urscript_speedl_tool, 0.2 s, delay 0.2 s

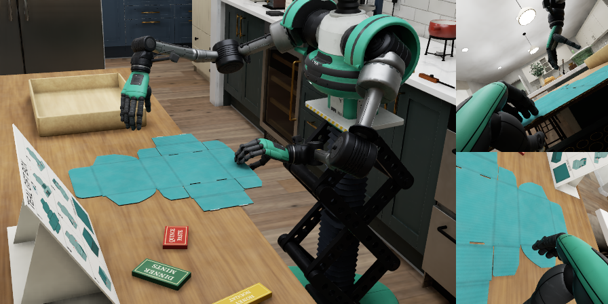R -248 596 1686, 2 99 14, -18 14 -97, 96, tips 15 -12 123, 21 105 124, 4 106 126, -13 107 122, -28 104 102. L 62 703 1598, -80 59 -6, 58 80 16, 28, tips 15 -26 124, 21 -67 125, 4 -71 125, -12 -70 122, -28 -74 109. Base. Camera 1552, 1 39 92, 100 -2 0

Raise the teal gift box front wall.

speedl(in_tool([0.000, 0.000, 0.000, 0.00, 0.00, 0.00]), a=5) # right
rq_move(0) # right
set_thumb([0.000, 0.000, 0.000]) # right
set_index([0.000, 0.000, 0.000]) # right
set_middle([0.000, 0.000, 0.000]) # right
set_ring([0.000, 0.000, 0.000]) # right
set_little([0.000, 0.000, 0.000]) # right
speedl(in_tool([-0.019, -0.044, 0.061, 0.30, 0.00, 0.05]), a=5) # left
rq_move(211) # left
set_thumb([-0.004, 0.030, 0.012]) # left
set_index([0.000, -0.005, 0.003]) # left
set_middle([0.000, 0.017, 0.006]) # left
set_ring([0.000, 0.000, 0.000]) # left
set_little([0.000, 0.000, 0.000]) # left
set_base([0.000, 0.000, 0.00])
